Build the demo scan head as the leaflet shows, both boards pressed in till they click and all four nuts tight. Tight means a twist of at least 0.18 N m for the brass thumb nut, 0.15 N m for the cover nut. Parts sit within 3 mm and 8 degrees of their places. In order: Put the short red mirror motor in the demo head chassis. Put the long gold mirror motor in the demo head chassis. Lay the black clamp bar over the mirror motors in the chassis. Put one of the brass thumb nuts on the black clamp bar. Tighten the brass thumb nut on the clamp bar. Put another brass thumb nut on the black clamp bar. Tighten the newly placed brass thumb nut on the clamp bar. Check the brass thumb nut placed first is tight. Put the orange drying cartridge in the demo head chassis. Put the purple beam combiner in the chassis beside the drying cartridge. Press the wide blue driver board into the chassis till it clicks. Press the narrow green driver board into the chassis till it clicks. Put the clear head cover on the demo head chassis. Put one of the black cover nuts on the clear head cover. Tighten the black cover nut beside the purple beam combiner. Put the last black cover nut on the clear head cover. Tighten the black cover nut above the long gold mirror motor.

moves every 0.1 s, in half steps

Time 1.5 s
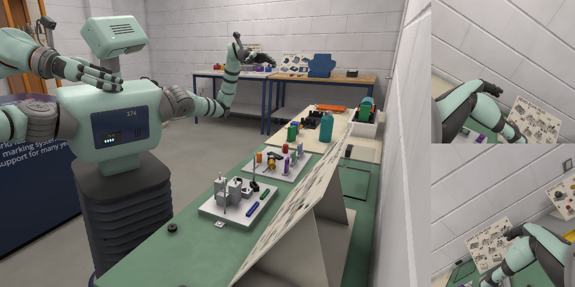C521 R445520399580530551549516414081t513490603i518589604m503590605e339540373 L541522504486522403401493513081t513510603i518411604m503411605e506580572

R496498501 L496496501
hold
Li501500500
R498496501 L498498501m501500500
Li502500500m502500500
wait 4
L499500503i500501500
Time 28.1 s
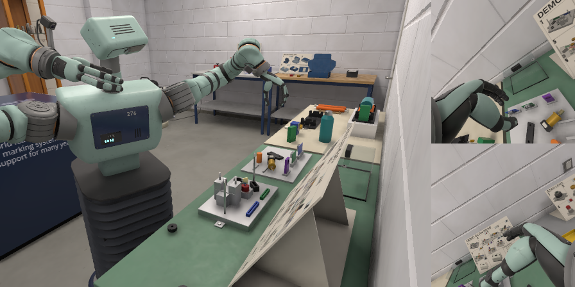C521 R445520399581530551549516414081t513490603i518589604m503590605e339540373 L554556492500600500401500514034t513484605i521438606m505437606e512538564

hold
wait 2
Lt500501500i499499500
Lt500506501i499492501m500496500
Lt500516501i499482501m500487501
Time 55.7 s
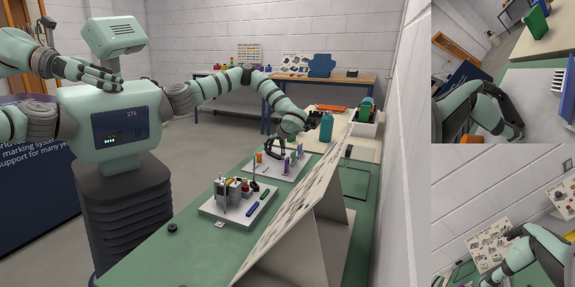C521 R445520399580530551549516414081t513490603i518589604m503590605e339540373 L561614509500600500553500415068t513501604i518420606m504420605e532536538

L498470501
L495460498500502500500
L491460493500508500500
L488466485500514500500
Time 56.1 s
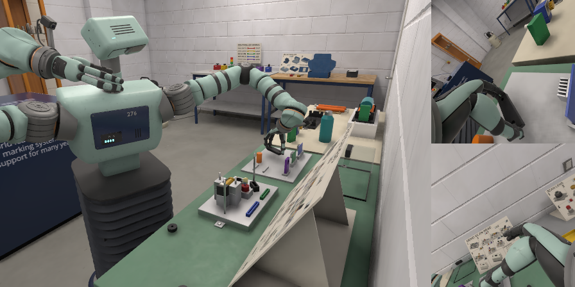C521 R445520399580530551549516414081t513490603i518589604m503590605e339540373 L561607508500600500550500413068t513500605i518420606m504420605e531535540

L484476480500520500500
L479480473500526500500
L475476467500532500500
L476476469500532500500
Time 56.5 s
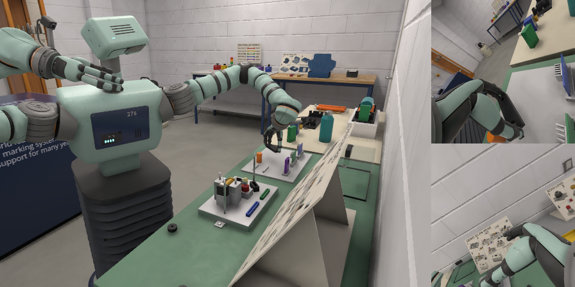C521 R446520399580530551549516414081t513490603i518589604m503590605e339540373 L557603502500600500532500405068t513500605i518420606m504420605e531534539

L478480474500526500500
L481482477500524500500
L480480475500526500500
L479480472500528500500
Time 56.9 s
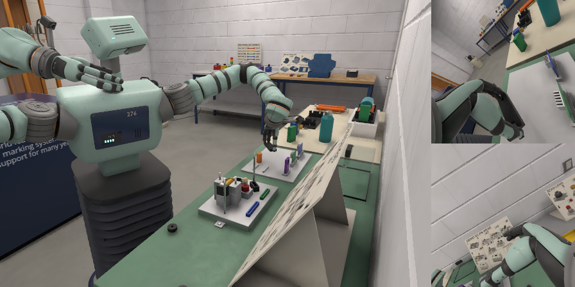C521 R445520399580530551549516414081t513490603i518589604m503590605e339540373 L553599496500600500512500401068t513500605i518420606m504420605e531533538

L477480472500526500500
L478480476500524500500e503488484
L481482477500524500500
L480480475500526500500
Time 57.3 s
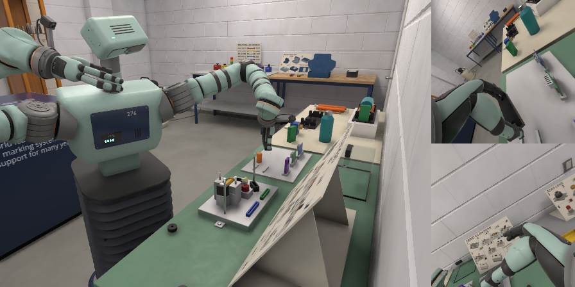C521 R445520399580530551549516414081t513490603i518589604m503590605e339540373 L549595490501600500492500400068t513500605i518420606m504420605e532531535

L477478472501528502500
L479478472500528500500
L483482478500524500500
L483482478498522501500
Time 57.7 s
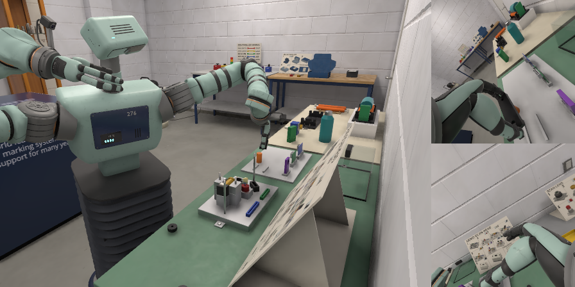C521 R445520399580530551549516414081t513490603i518589604m503590605e339540373 L545592484501600501472501404068t513500605i518420606m504420605e533530532

L477480472498528501500
L476480470500530500500
L481482477500524500500
L483484477501522502500
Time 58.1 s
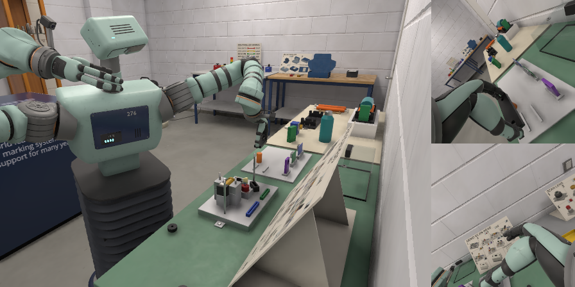C521 R445520399581530551549516414081t513490603i518589604m503590605e339540373 L540588478501600500453500412068t513500605i518420606m504420605e533528529

L479482473501526502500
L477482472500528500500
L479484473498526501500
L480484475498524501500
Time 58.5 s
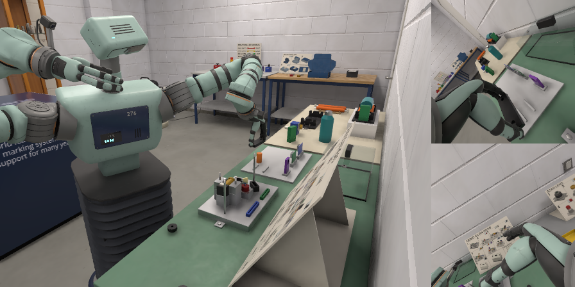C521 R445520399580530551549516414081t513490603i518589604m503590605e339540373 L536585472500600500436500423068t513500605i518420606m504420605e534526524

L480484475500524500500
L479486473500526500500
L479486472500526500500
L481486473500526500500
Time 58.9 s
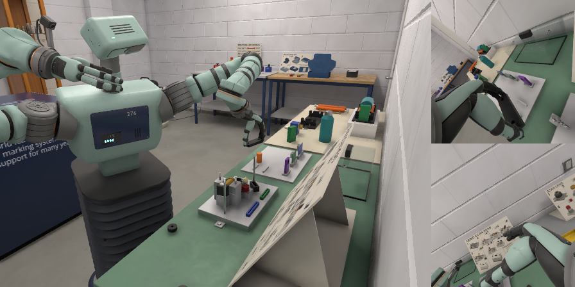C521 R445520399581530551549516414081t513490603i518589604m503590605e339540373 L532583466500600501423500437068t513500605i518420606m504420605e534524520

L483488477498524501500
L480490475498524501500
L478490470500528500500
L478490470500526500500
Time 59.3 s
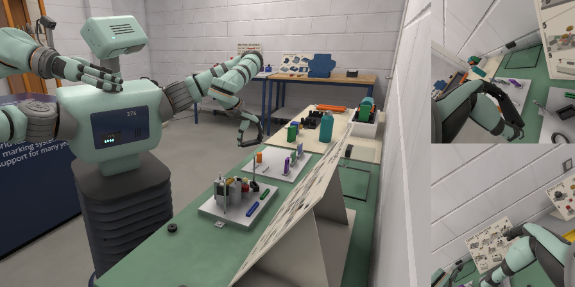C521 R445520399581530551549516414081t513490603i518589604m503590605e339540373 L528581459500600500411500454068t513500605i518420606m504420605e534522515

L483490477498522501500
L483492477498522501500
L478494470500528500500
L480494469500528500500
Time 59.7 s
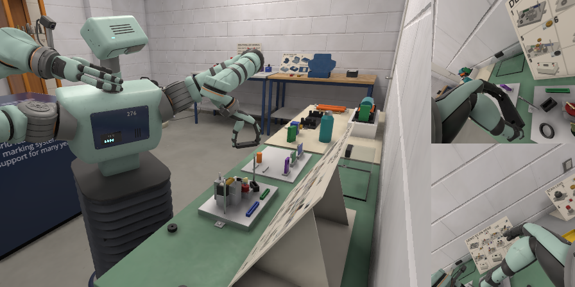C521 R445520399581530551549516414081t513490603i518589604m503590605e339540373 L524580454500600500405500468068t513500605i518420606m504420605e534521510

L482494475498522501500
L483496477498522501500
L481498471500528500500
L480498469500528500500
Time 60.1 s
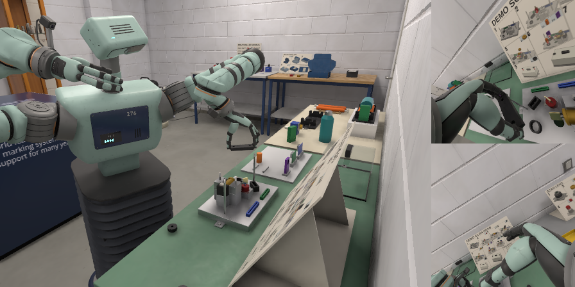C521 R445520399581530551549516414081t513490603i518589604m503590605e339540373 L520580446500600500400500490068t513500605i518420606m504420605e534520506

L481498473498522501500
L484500474498522501500
L483502470500526500500
L481502471500528500500
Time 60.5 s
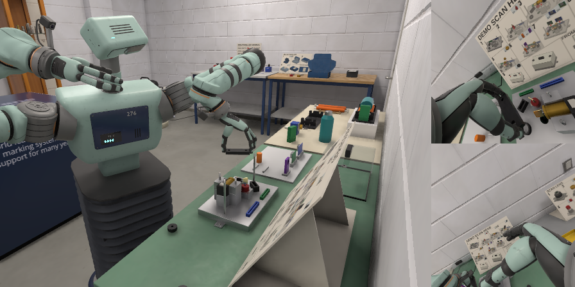C521 R445520399581530551549516414081t513490603i518589604m503590605e339540373 L516580439500600501400500509068t513500605i518420606m504420605e534520501

L482502475498524501500
L485504476498524501500
L483506472497526499500
L482508468497528499500
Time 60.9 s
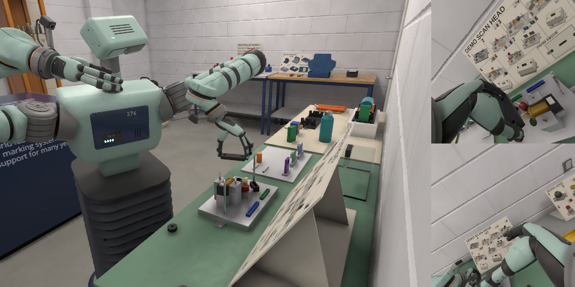C521 R445520399581530551549516414081t513490603i518589604m503590605e339540373 L512582433500600500404500529068t513500605i518420606m504420605e534521498

L479510465500532500500
L479512467500530500500
L486510475498524501500
L493514486498516501500
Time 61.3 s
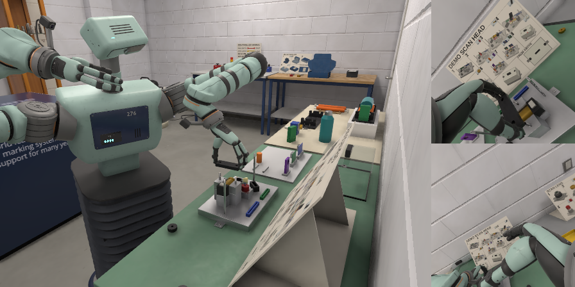C521 R445520399581530551549516414081t513490603i518589604m503590605e339540373 L508585425500600500413500549068t513500605i518420606m504420605e534523493

L495522493498508501500
L497520499
hold
L499498503500500500500
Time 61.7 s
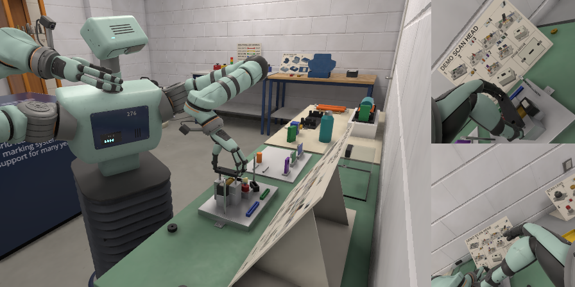C521 R445520399581530551549516414081t513490603i518589604m503590605e339540373 L508589424500600500414500552068t513500605i518420606m504420605e535526492

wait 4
L501498502
hold
hold
L500500504
L501504504501502497500
